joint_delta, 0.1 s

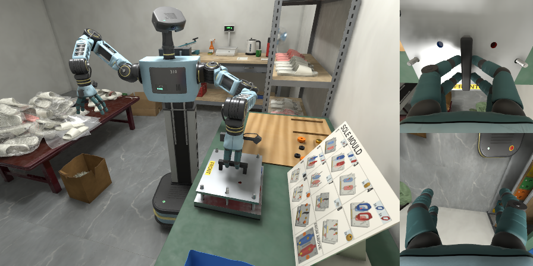R joints 25 132 -22 135 -56 71 112, 302 -360 197, 0 0 -100, 0 100 0, 112, tips 19 -66 131, 19 66 131, -19 66 131, -19 -66 131. L joints 75 42 -60 62 -109 102 6, 580 348 118, -2 0 -100, 99 -17 -2, 13, tips 19 14 130, 19 -15 131, -19 -15 131, -19 15 130. Torso joints 685. Base. Camera 1237 321 603, -87 -12 -48, -12 99 -3

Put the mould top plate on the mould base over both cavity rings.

R500500500499500501500500 L512500502500502514500507t500505500i500495500m500495500r500504500 B500500500
